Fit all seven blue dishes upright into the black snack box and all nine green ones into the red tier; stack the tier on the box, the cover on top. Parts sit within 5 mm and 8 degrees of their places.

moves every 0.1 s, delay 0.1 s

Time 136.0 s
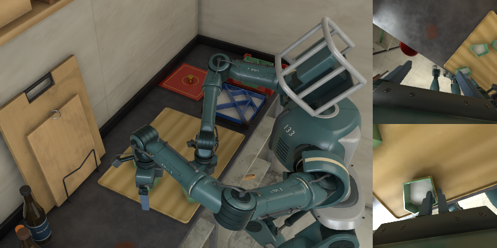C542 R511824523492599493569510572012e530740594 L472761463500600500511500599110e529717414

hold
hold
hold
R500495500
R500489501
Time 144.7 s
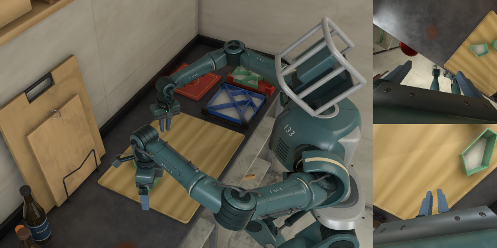C542 R475811583495600497411494455013e545742620 L472761463500600500511500599110e529717414

R469502456499489502500
R474505463499491502500
R483508475499494501500
R491510487
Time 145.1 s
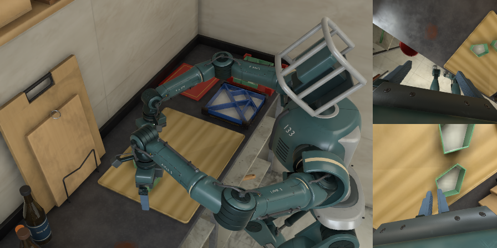C542 R462813564493600494420491441013e532745600 L472761463500600500511500599110e529717414

R497508496500499501500
R499504500
R500502501
R500501500
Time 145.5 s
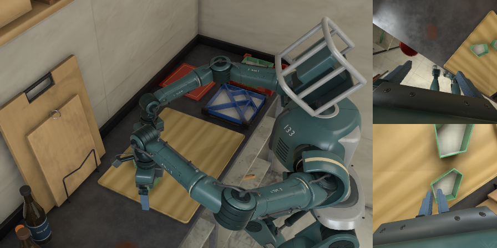C542 R461815563492600494420490441013e531746599 L472761463500600500511500599110e529717414

hold
R500500500
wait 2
R501503501
R502507502
R501515501
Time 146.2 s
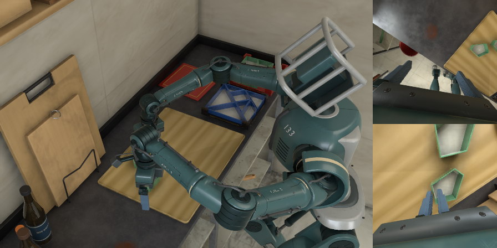C542 R461816563492600494420490441013e531746599 L472761463500600500511500599110e529717414

R500519500
R500516500
R500510500
R500504500
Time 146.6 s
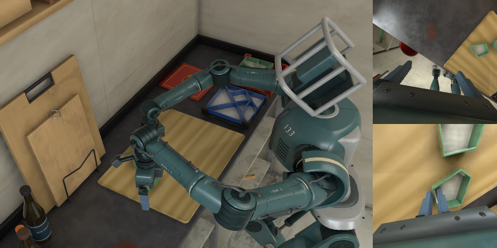C542 R461823564492600494420490441013e531750598 L472761463500600500511500599110e529717414

hold
R500500500500500500487
hold
hold
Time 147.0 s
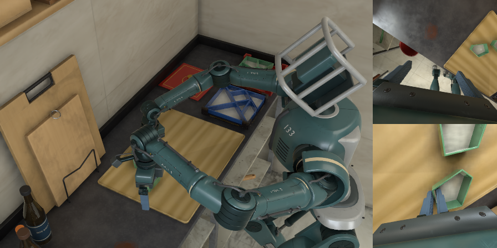C542 R461823564492600494420490441003e531750598 L472761463500600500511500599110e529717414

hold
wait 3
R500495500
R501488500
R502477502500501500500
